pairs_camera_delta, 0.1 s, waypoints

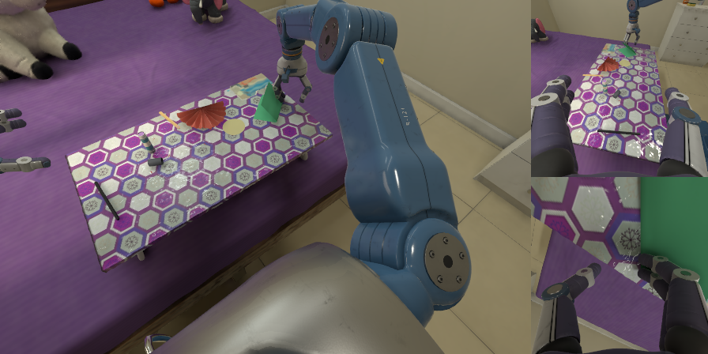R 93 -277 805, 9 57 82, -95 -19 24, 52, tips 0 -35 146, 12 34 147, -12 34 146. L -431 -67 413, 65 -34 68, 71 59 -39, 126, tips 0 75 145, 12 -74 147, -12 -74 147. Camera 733, 1 -54 -84

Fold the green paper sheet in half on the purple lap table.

R: position x=-7 y=+27 z=-29 rotation rx=+0.2 ry=-0.4 rz=-0.4 thumb thumb_x=+0 thumb_y=+0 thumb_z=+0 index index_x=+0 index_y=+0 index_z=+0 middle middle_x=+0 middle_y=+0 middle_z=+0 | L: position x=+0 y=+0 z=-1 rotation rx=+0.1 ry=-0.1 rz=-0.1
